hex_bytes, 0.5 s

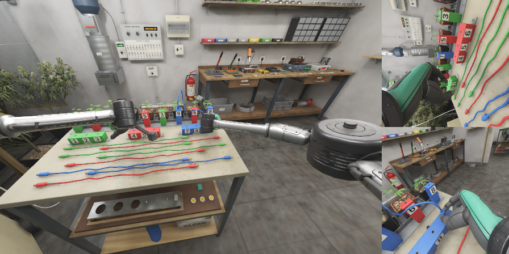R 82 382 580, -34 68 65, 88 -1 47, 0, tips 15 37 123, 16 59 125, 7 45 63, -10 43 56, -22 42 51. L -302 318 401, -71 70 1, 0 0 -100, 12, tips 15 -28 124, 16 -66 125, 6 -44 74, -10 -40 66, -21 -39 59. Base. Head 0 28. Camera 449, 0 58 81, 100 0 0

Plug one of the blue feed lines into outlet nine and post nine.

7D380C80C800800800FFF800800800800800800800800800800800800800800800800800800800800800E08800800800800800800800800800800800800800800800800800800800800
